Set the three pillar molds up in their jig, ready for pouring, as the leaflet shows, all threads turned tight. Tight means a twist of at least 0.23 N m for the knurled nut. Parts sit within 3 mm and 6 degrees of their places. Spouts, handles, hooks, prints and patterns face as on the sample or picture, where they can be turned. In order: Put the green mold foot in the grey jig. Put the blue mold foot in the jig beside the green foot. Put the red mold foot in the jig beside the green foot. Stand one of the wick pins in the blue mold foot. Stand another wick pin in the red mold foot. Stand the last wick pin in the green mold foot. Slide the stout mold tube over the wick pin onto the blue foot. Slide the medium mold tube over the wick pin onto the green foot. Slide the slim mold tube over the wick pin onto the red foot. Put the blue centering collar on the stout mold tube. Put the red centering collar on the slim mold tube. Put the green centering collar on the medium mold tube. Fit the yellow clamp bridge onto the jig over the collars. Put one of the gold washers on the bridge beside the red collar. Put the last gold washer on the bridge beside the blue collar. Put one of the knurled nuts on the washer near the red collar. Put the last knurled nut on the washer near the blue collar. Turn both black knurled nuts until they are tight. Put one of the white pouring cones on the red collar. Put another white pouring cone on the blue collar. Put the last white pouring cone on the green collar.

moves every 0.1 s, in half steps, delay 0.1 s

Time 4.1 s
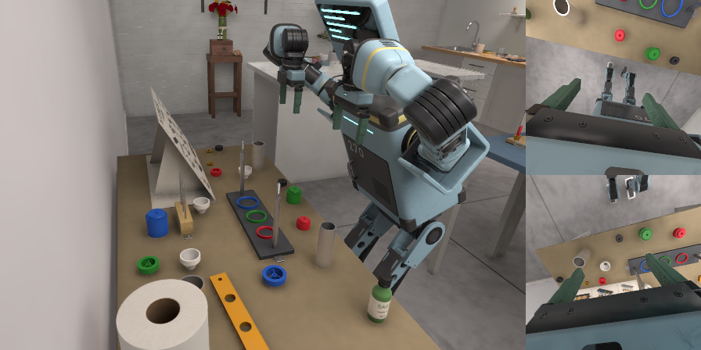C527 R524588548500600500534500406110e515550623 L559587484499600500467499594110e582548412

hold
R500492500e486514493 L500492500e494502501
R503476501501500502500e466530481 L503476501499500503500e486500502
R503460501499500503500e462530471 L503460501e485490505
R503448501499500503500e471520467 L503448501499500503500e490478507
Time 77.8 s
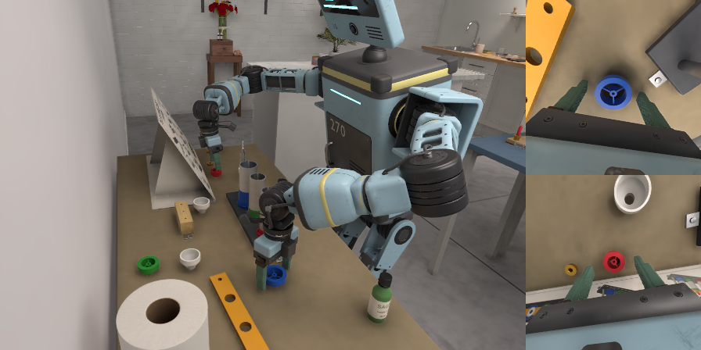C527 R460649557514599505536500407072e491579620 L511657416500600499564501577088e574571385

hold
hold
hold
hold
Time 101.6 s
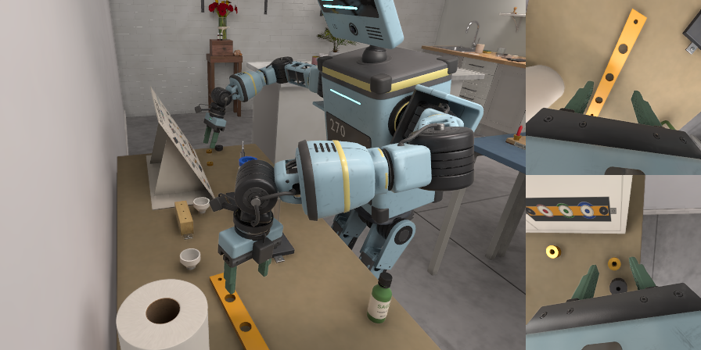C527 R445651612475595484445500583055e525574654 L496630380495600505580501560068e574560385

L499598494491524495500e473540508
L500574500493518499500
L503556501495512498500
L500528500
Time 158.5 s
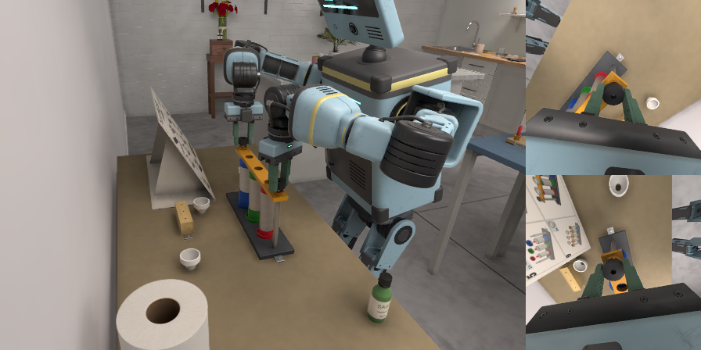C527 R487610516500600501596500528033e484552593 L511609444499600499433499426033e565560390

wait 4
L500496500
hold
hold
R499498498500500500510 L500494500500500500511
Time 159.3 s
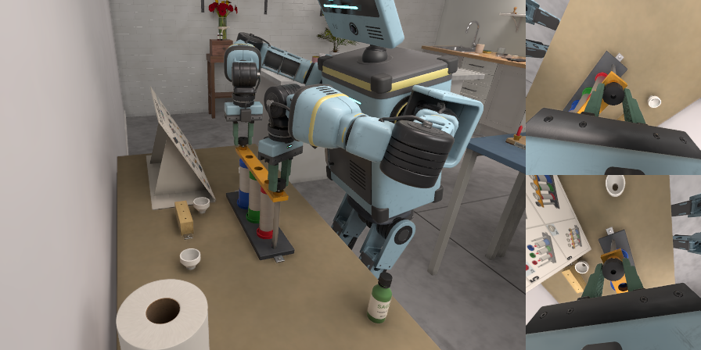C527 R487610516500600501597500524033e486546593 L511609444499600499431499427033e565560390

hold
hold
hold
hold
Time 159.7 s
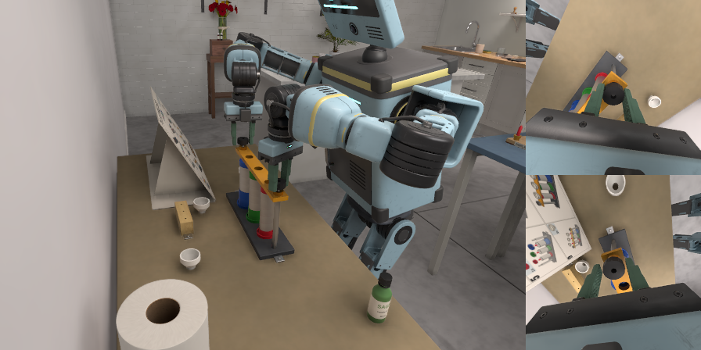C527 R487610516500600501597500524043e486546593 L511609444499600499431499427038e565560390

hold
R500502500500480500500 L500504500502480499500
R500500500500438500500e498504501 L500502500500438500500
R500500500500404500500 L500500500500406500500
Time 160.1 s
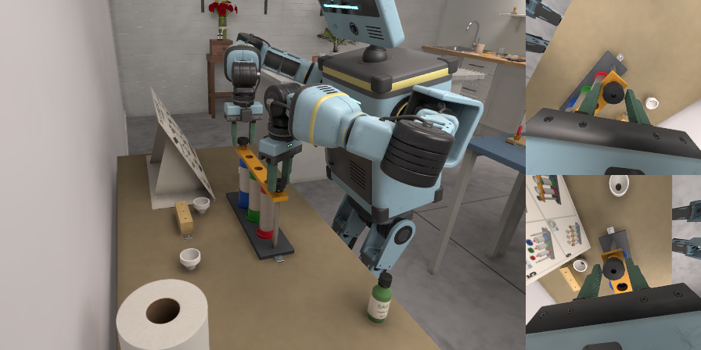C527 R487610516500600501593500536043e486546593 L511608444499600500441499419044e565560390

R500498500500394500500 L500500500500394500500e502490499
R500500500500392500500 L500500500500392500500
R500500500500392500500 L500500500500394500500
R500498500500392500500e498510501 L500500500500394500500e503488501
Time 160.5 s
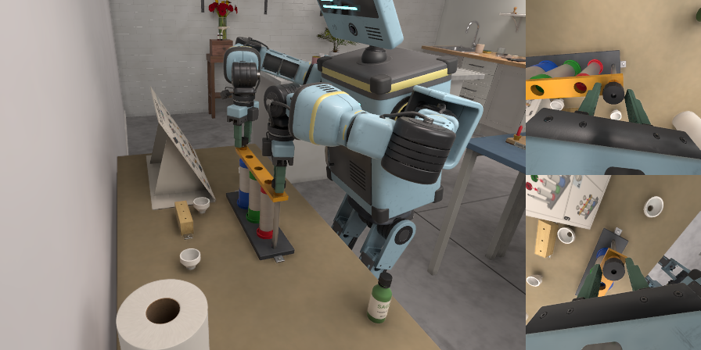C527 R487610516500600500540500592043e485550593 L511608444499600499515499401044e565558390

R500500500500392500500 L502500499500392500500
R500500500500392500500 L500498500500392500500
R500502500501392497500 L500500500500392500500
R500500500502394499500e497508499 L500500500498392501500e501486502
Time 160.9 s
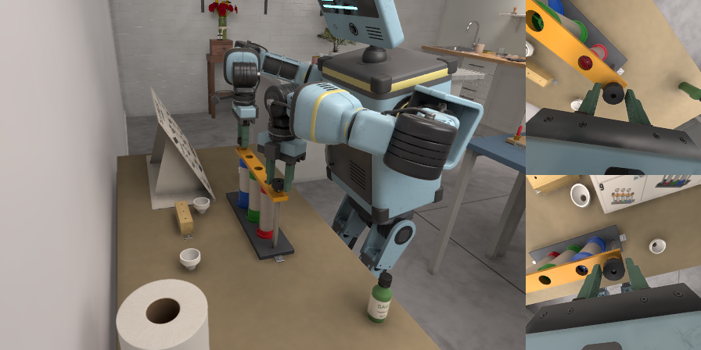C527 R487610516500600500461500592043e484553593 L511608444499600499582500443044e566557390

R500500500500392500500 L500500500498392501500
R500498500500392500500 L500500500500392500500
R501500502499392498500 L500500500500392500500e503490501
R500500500499392498500 L500500500500392500500
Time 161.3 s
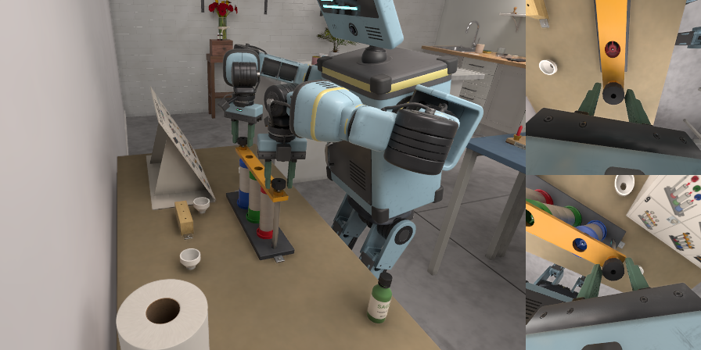C527 R487610516500600501406500535043e483555593 L511608444499600499598501520044e566555390

R500500500500392500500 L500500500500392500500
R500502500500392500500e499508498 L500500500500392500500e503488501
R500500500500394500500 L500498500500394500500
R500498500500394500500 L500500500500394500500
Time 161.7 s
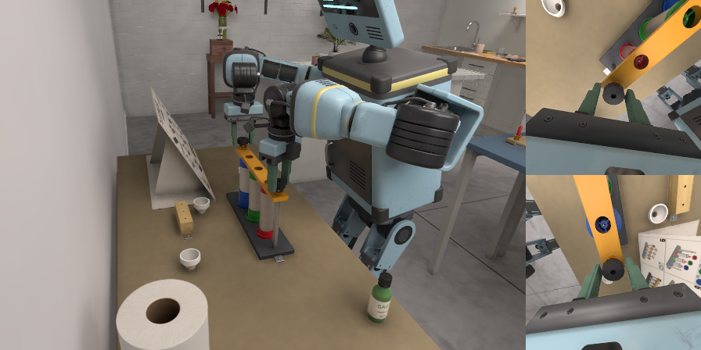C527 R487610516500600501410500456043e483558593 L511608444500600499553501585044e566552391

R500502500501392497500 L500502500500392500500e503488501
R500500500502392499500 L500500500498392501500
R500500500500392500500e500504500 L501500502500392500500
R500498500499390498500 L501498502501392502500
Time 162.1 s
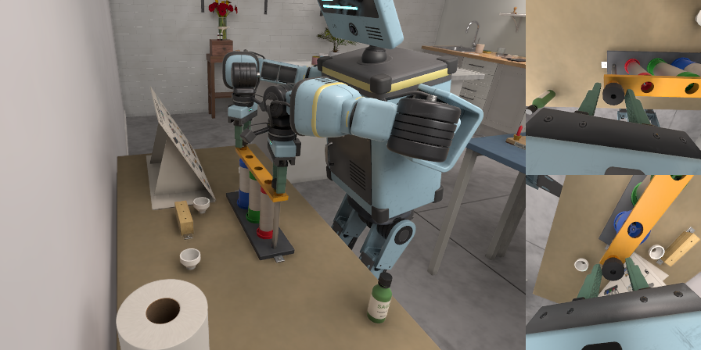C527 R487610516500600501469501405043e482561593 L511609444500600499475501597044e566550391

R500500500499392498500 L500498500500392500500e504486503
R500502500500394500500 L500502500500392500500
R500500500500394500500 L500500500498394501500
R500500500500392500500e499504498 L502500499500394500500e504484503
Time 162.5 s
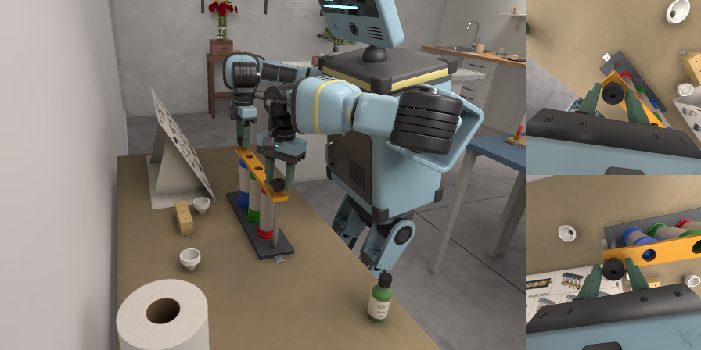C527 R487610516500600500548501412043e482563593 L511608444500600499413500549044e567547392

R500502500502392499500 L500500500500392500500
R500500500502392499500 L500500500500392500500
R500500500500392500500 L500500500498392501500e504482505
R500500500499412498500e499522498 L499500498500412500500
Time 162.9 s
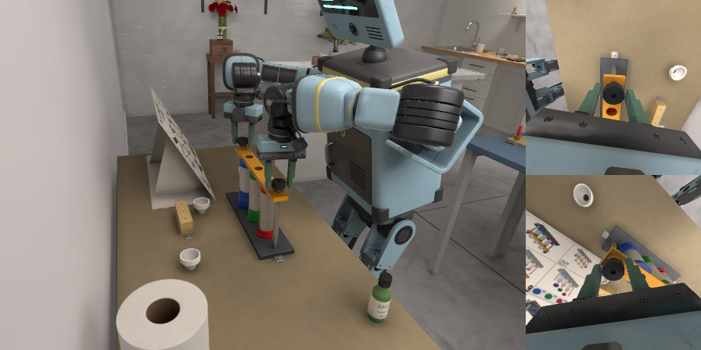C527 R487610516500600501597501474043e482564592 L512608444500600499404500471044e568544393

R501498502500456500500 L498498501501454502500
R500502500500488500500 L500502500
hold
hold
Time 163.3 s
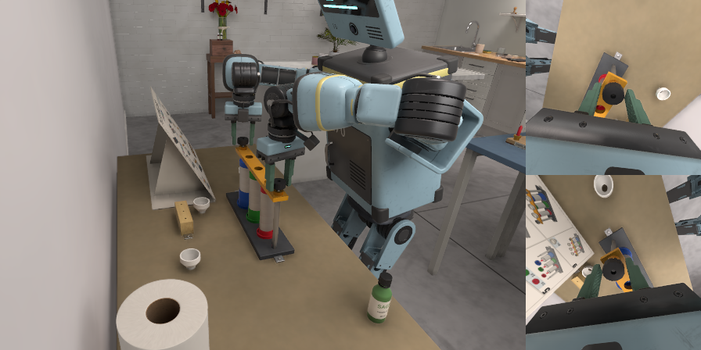C527 R487610516500600500600500504043e482567592 L511608444499600500418499443044e568542393

hold
hold
L501502502
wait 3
R500500500500500500480 L500500500500500500480
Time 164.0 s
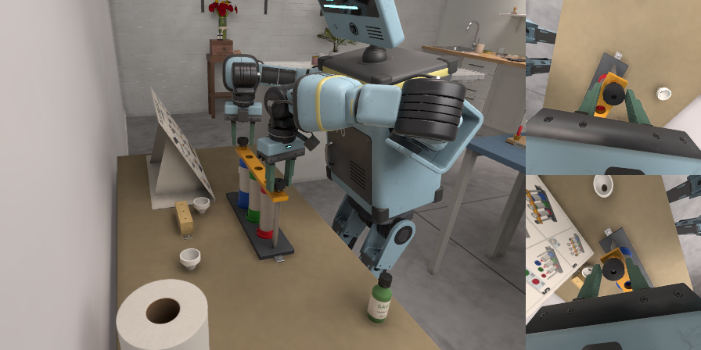C527 R487610516500600500600500504043e482567592 L512609444499600500418499443044e568542393

hold
hold
R498500501
R498500501500520500500 L500500500500520500500
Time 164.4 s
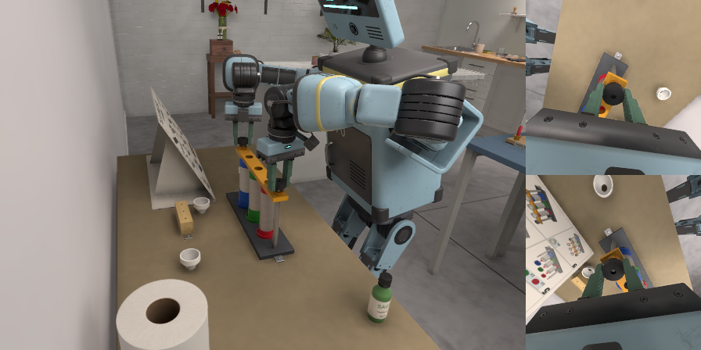C527 R487610516500600500600500504033e482567592 L511609444499600500418499443033e568542393

R498500501500562500500 L500500500500562500500
R500500500500596500500 L500500500500596500500
R500500500501608502500 L500500500500608500500e496512497
R500500500501606502500 L500500500500608500500
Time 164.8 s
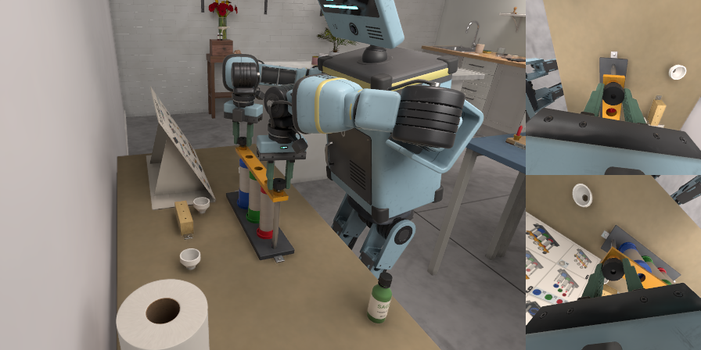C527 R487610516500600500589500455033e482567592 L511609444499600500400499491033e568545393

R500500500500608500500 L500500500500608500500
R500500500500608500500e502488504 L500500500500606500500e499510498
R500500500501608502500 L498498501500608500500
R500500500501608502500 L498498501500608500500
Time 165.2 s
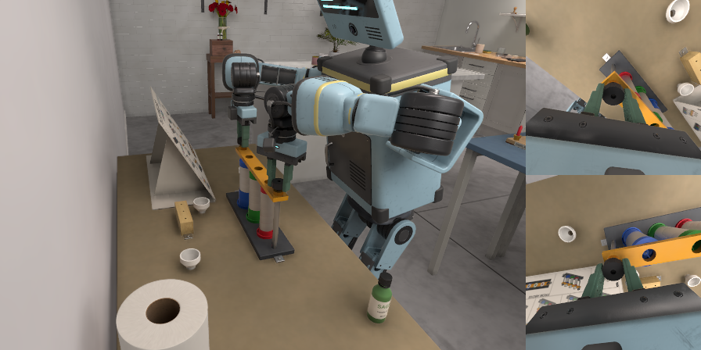C527 R487610516500600500529500404033e482565593 L512609444499600499424500566033e567547392

R500500500501608502500 L498498501501608502500e500514496
R500500500501606502500 L498498501501608502500
R500500500501608502500 L498498501500608500500e499508498
R500500500500608500500 L498498501501606502500
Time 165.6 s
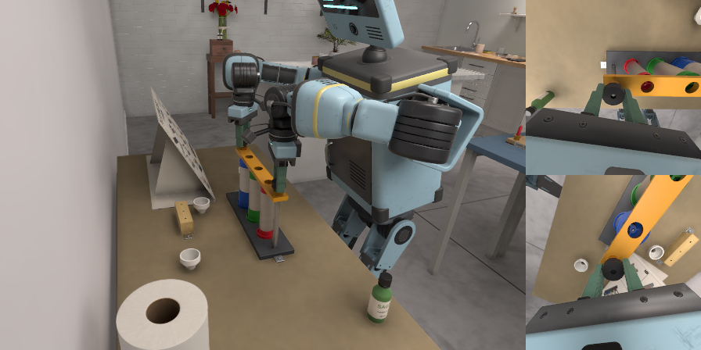C527 R487610516500600500451500413033e482564593 L512609444499600499496501600033e567550391

R500500500500608500500 L498498501501608502500
R500500500500608500500 L498498501500608500500e497506499
R500500500500608500500e500486500 L499498503501608502500
R499500498501608502500 L499498503501608502500
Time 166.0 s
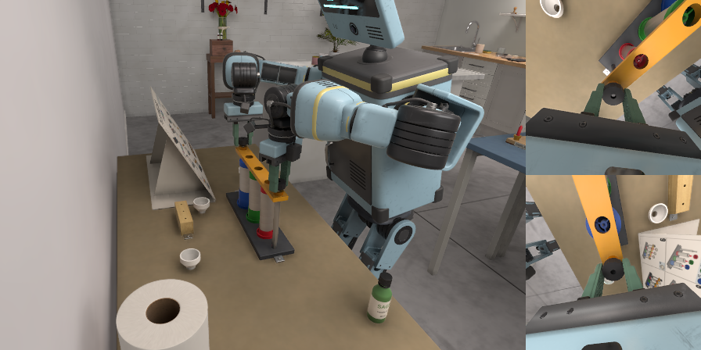C527 R487610516500600500401500486033e482561593 L512609444499600499576501564033e567553390

R499498498501608502500 L499498503500608500500
R499498498498608501500 L499498503500608500500e501506497
R499498498499606503500 L499498503500608500500
R499498498501608502500 L499498503500608500500
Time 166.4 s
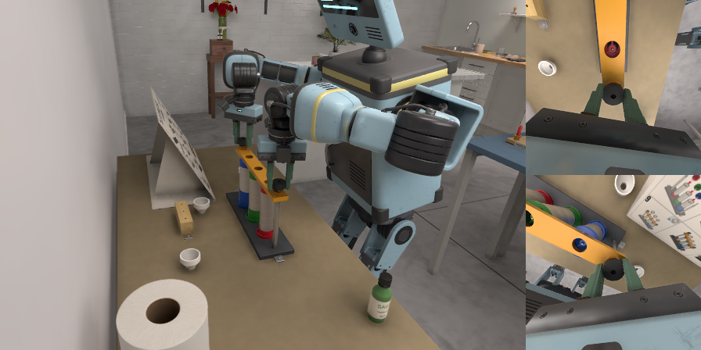C527 R487610516500600500416500554033e483560593 L511609444499600499600501499033e566555390

R499498498499608503500 L499498503502608499500e499506498
R499498498499608503500 L499498503502608499500
R499498498501608502500e504482498 L499498503500608500500
R499498498500608500500 L499498503500606500500
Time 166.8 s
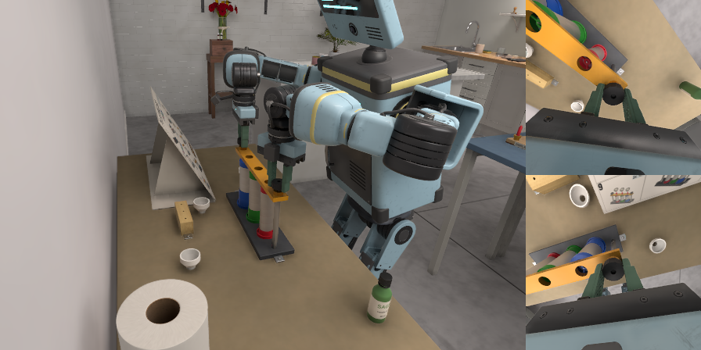C527 R487610516500600500481500598033e483558593 L511609444500600499568500427033e566557390

R499498498501608502500 L501498502500608500500
R499498498501606502500 L501498502500608500500e499504498
R499498498500606500500 L501498502500608500500
R499498498500596500500e504484498 L500498500500594500500
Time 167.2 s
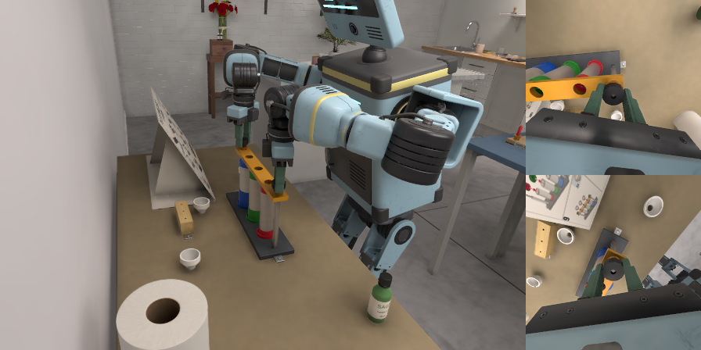C527 R487611516500600500558500582033e484555593 L511609444500600499494499400033e566559390

R499498498500570500500 L500498500500568500500
R499498498500548500500 L500498500500548500500
R499498498500542500500 L500496500500542500500
R499498498500540500500e503484496 L500496500500542500500
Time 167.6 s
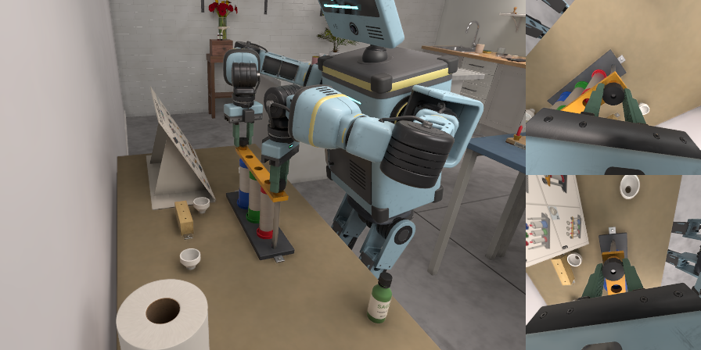C527 R487611516500600501590500544033e484553593 L511609444499600499448499415033e565560390

R501498497500536500500e514446496 L500496500500536500500
R499498498500522500500 L500496500500520500500
Re507476497
hold
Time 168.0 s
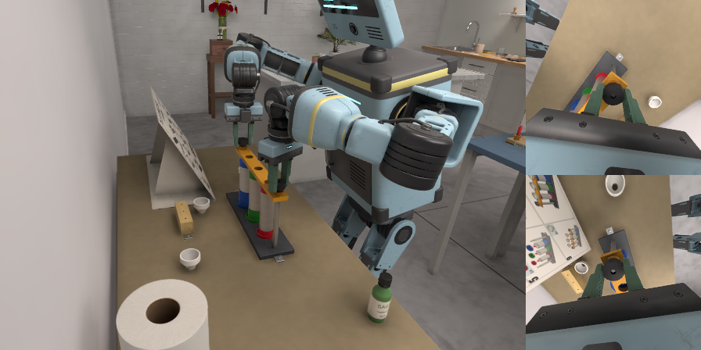C527 R487611516500600501597500524033e486546593 L511609444499600499431499428033e565561390

L500496500500500500500
R499498498500498500511 L500496500500500500510
hold
L500500500
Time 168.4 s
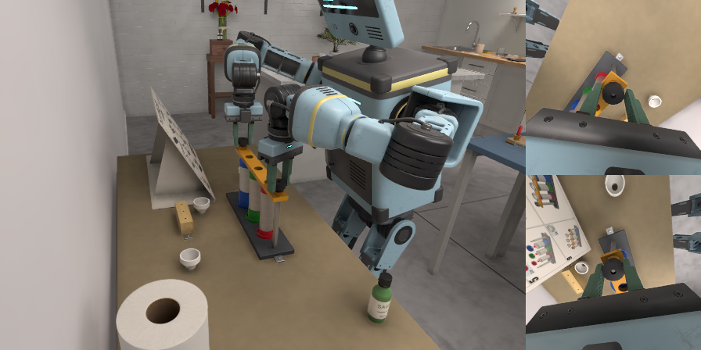C527 R487611516500600500597500524039e486545593 L511609444499600499431499428043e565561390

R500500500500500500500
R500500500500490500500 L500502500500490500500
R500500500500450500500 L500500500500452500500
R500500500500412500500 L500500500500412500500e502490499
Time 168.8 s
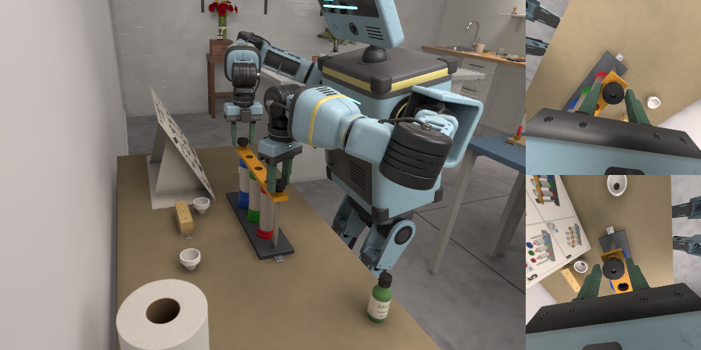C527 R487610516500600501595500532044e486545593 L511609444499600499437499423043e565561390

R501500502500396500500 L500500500500396500500
R501500502500392500500 L500500500500392500500
R500498500500392500500e498512501 L500498500500392500500e503490501
R500500500500392500500 L500500500500392500500
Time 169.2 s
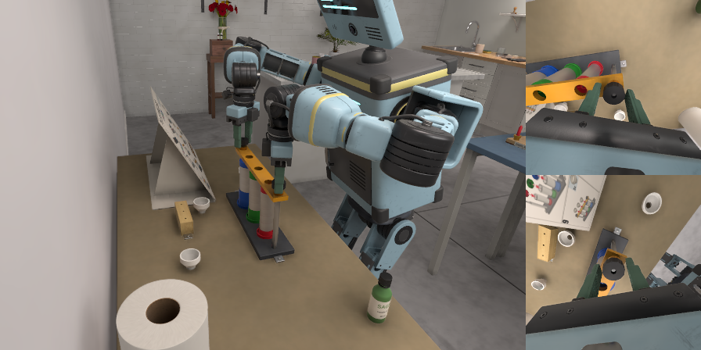C527 R487610516500600500546500589044e485549593 L511609444500600499509499400043e565560390

R500500500499392498500 L500500500500392500500
R500502500499392498500 L500502500500392500500e501490502
R500500500500392500500 L500498500500392500500
R500498500500392500500e497508499 L500498500500392500500
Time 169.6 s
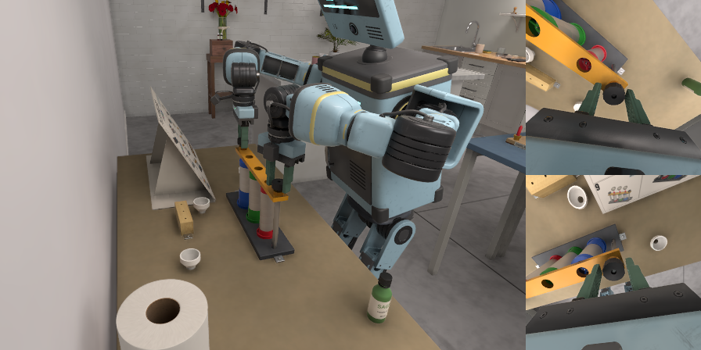C527 R487610516501600500467500594044e484553593 L511609444499600499578500438043e566558390

R500502500500392500500 L502502499500392500500e501488502
R500500500500392500500 L500500500500392500500
R500498500500392500500 L500498500500392500500
R500500500499392498500 L500500500500392500500e501490502
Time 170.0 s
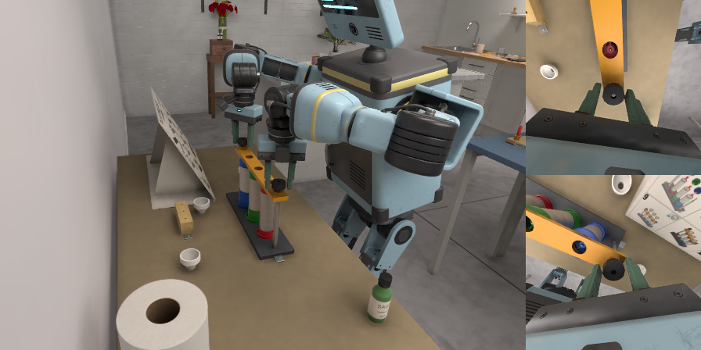C527 R487610516500600501409500541044e484555593 L511609444499600499599501514043e566555390

R500500500499394498500e498508501 L500500500500394500500
R500500500500392500500 L500500500499392498500
R500500500500392500500 L501500502500392500500
R500502500499392498500 L500500500500392500500e502488504
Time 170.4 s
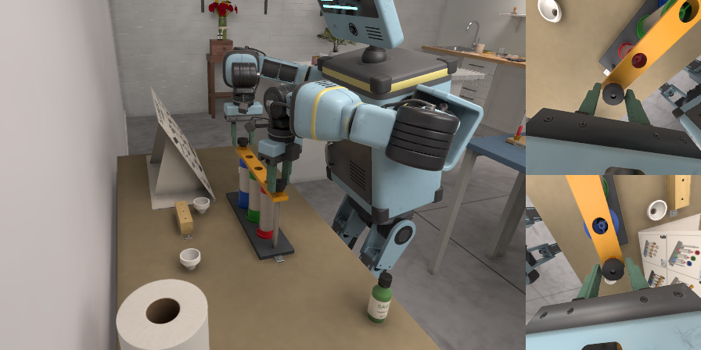C527 R487610516500600501408500462044e483558593 L511609444500600499558501582043e566553391

R500500500499392498500 L500500500500394500500
R500498500500392500500 L500498500500392500500
R501502502502394499500e496506497 L500502500500392500500e501488502
R500500500500392500500 L500500500500392500500
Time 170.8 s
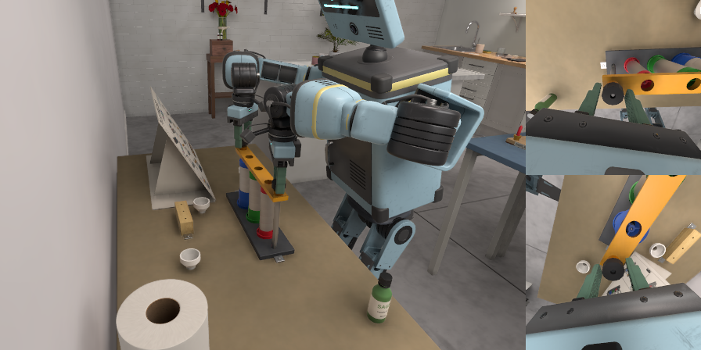C527 R487611516500600501464501407044e483561593 L511609444500600499481501598043e567551391

R500500500500392500500 L502500499500394500500
R500498500500392500500 L500498500500392500500e504486503
R500500500499392498500 L500500500500392500500
R500500500499392498500e500504500 L500500500500392500500
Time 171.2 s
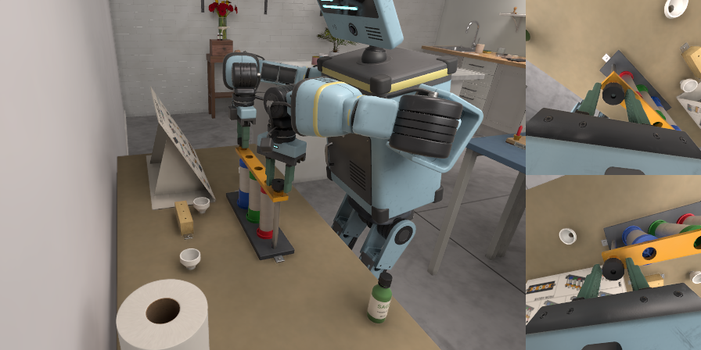C527 R487610516500600501543501410044e482562592 L511609444500600500416500554043e567548392

R498500501500392500500 L500502500500392500500
R500500500500392500500 L500500500500392500500e503484505
R500502500502394499500 L501500502500394500500
R500500500500402500500e498522496 L500500500500402500500
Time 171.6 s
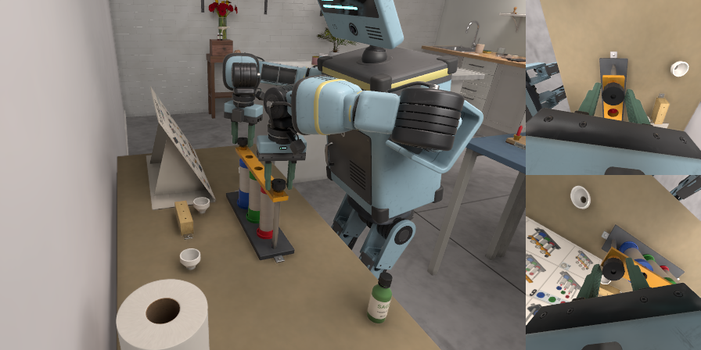C527 R487610516500600501595501468044e482564593 L511609444500600500403499477043e567546392

R500502500500442500500 L500502500500442500500
R498500501500480500500 L500498500500480500500
R500498500 L500498500
hold
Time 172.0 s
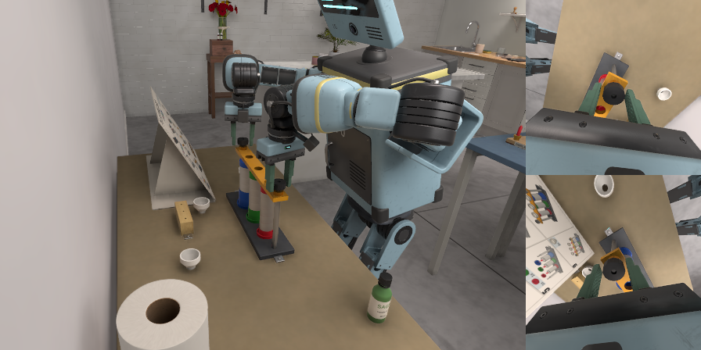C527 R487610516499600500600500505044e482567592 L511609444499600500418499443043e568544393

hold
R500500500500502500480 L500500500500502500480
hold
hold
hold
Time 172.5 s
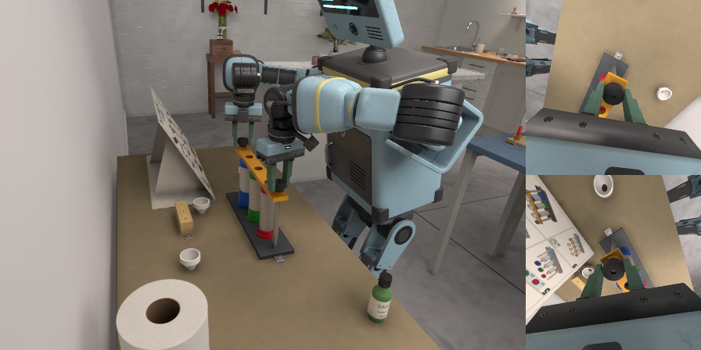C527 R487610516500600501600500504033e482567592 L511609444499600500417499444032e568544393

hold
R500500500500528500500 L500500500500528500500
R500500500500570500500 L500500500500570500500e499504498
R500500500500598500500 L500500500500598500500
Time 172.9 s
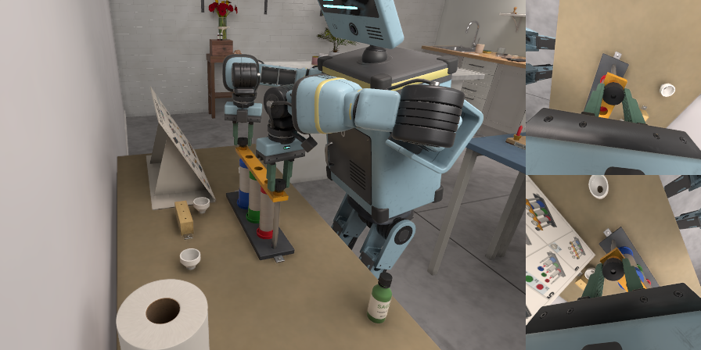C527 R487610516500600501599500488033e482567592 L511609444499600500409499458032e568545393

R500500500500606500500 L500500500500606500500
R500500500498608501500 L500500500501608502500e502512495
R500500500499610503500 L500500500501610502500
R500500500498608501500 L498500501501608502500
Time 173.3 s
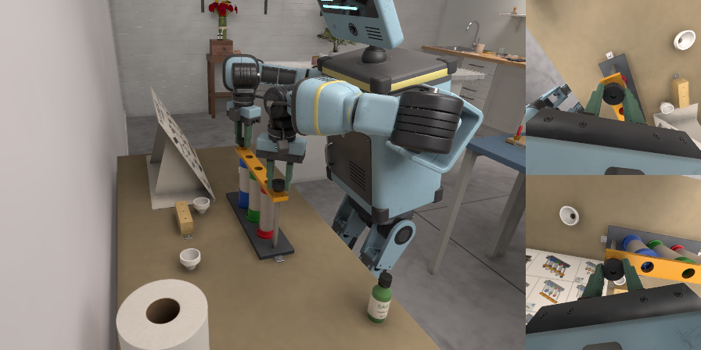C527 R487611516500600500561500421033e482566592 L511609444500600499406500535032e567547392

R500500500500606500500 L498500501501606502500e500512496
R500500500500608500500 L498500501501608502500
R500500500498608501500 L498500501503608501500
R500500500498608501500e501488502 L498500501503608501500e503510496
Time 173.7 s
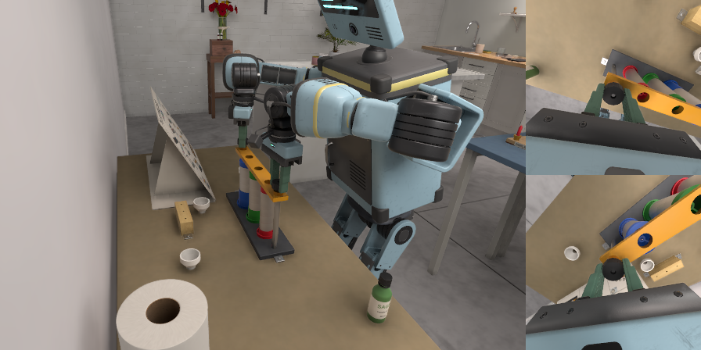C527 R487611516500600500485500401033e482565593 L512609444500600499461501592032e567550391

R499500498499608503500 L498500501503608501500
R499500498499608503500 L498500501503608501500
R499500498499608503500 L499500503503608501500e499512498
R500500500498608501500 L499498503503608501500
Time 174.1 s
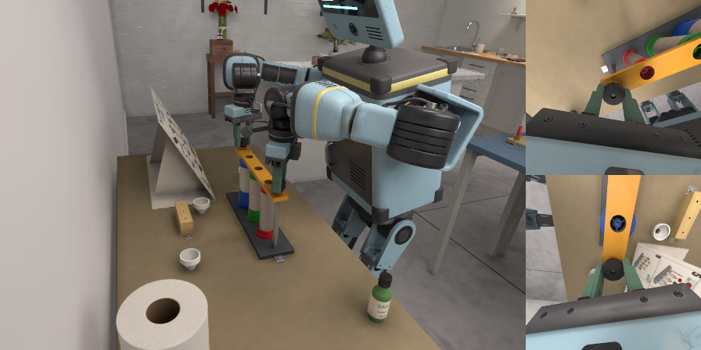C527 R487611516500600501418500443033e482563593 L512609444500600499539501592032e566552391

R498500501499608503500 L499498503504608500500
R497500499499608503500 L499498503504608500500e499510498
R497500499499608503500e503484501 L499498503502608499500
R497500499499608503500 L499498503502608499500
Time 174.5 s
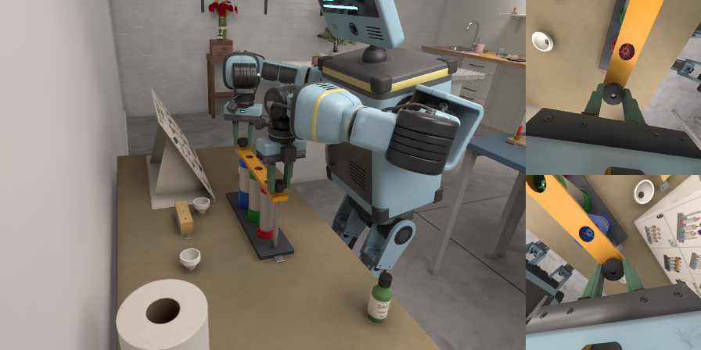C527 R487611516500600501402500520033e482562593 L512609444499600499594501535032e566555390

R500500500499608503500 L499498503502608499500
R500500500499608503500 L499498503502608499500e497508499
R500498500501608502500 L499498503502608499500
R500498500501608502500 L499498503502608499500
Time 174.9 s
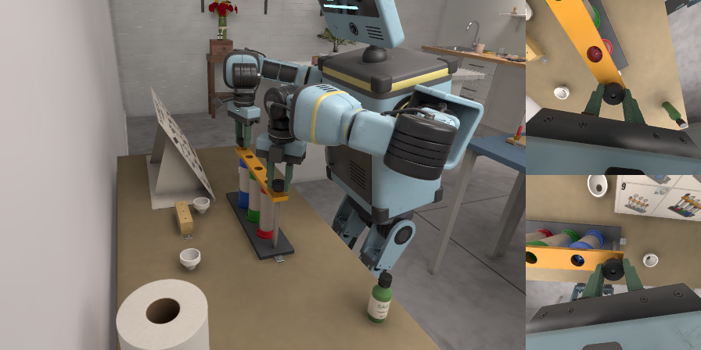C527 R487611516500600500447500585033e483559593 L511609444499600499590500456032e566557390

R500498500501608502500e503484496 L501498502502608499500e497506499
R500498500501608502500 L501498502502608499500
R500498500500608500500 L501498502502608499500
R500498500500606500500 L501498502500608500500e498506501
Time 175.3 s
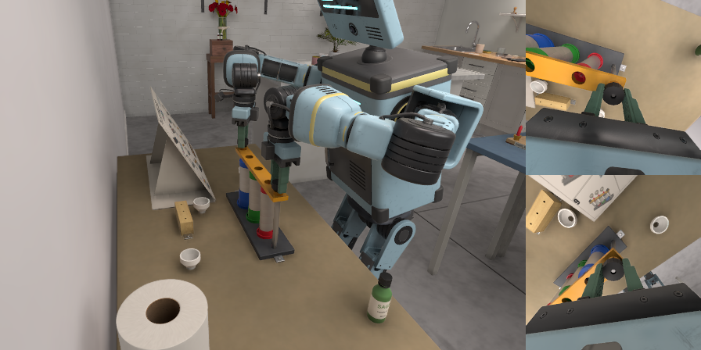C527 R487611516499600501525500597033e483557593 L511609444500600499530500405032e566559390

R500498500500608500500 L501498502500608500500
R499498498500590500500 L501498502500588500500
R499498498500558500500 L500498500500558500500
R499498498500538500500 L500498500500538500500
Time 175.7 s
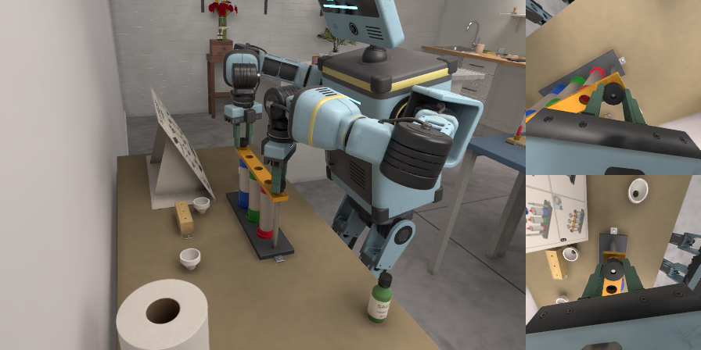C527 R487611516500600501584499554033e484555593 L511610444500600499457499410032e565561390

R499498498498532501500 L500498500500532500500e500494500
R499498498498532501500e503488501 L500498500500532500500
R501498497500532500500e505474497 L500498500500532500500
R501498497500530500500e517434494 L500498500500530500500e497518499
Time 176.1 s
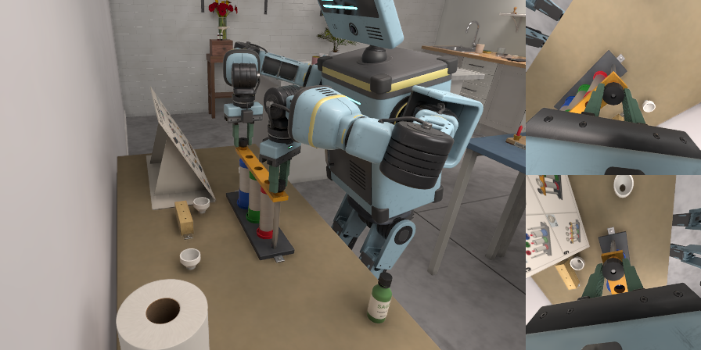C527 R487611516500600501594500535033e484554593 L511610444500600499439499421032e565560390

R499498498498518501500e518438496 L500498500500518500500
L500498500500506500500
hold
R499498498501500502500
